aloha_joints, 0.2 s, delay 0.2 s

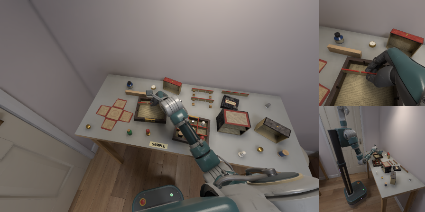R joints 8 13 -18 104 6 -62 60, 561 -69 46, 22 49 -84, 90 -44 -3, 0, tips 15 39 124, 24 53 126, 6 56 125, -10 41 62, -21 40 56. Torso joints 777. Base. Camera 122 -17 667, 55 -11 -83, -20 -98 0
[0.140, 0.224, -0.313, 1.812, 0.103, -1.074, 1.044, 0.00, 0.015, 0.039, 0.124, 0.024, 0.053, 0.126, 0.006, 0.056, 0.125, -0.010, 0.041, 0.062, -0.021, 0.040, 0.056, 0.777, 0.000, 0.000, 0.000]

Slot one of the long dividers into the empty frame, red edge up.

[0.122, 0.236, -0.318, 1.786, 0.113, -1.012, 1.055, 0.00, 0.015, 0.045, 0.123, 0.023, 0.050, 0.125, 0.006, 0.054, 0.124, -0.010, 0.041, 0.063, -0.021, 0.039, 0.057, 0.777, 0.000, 0.000, 0.000]
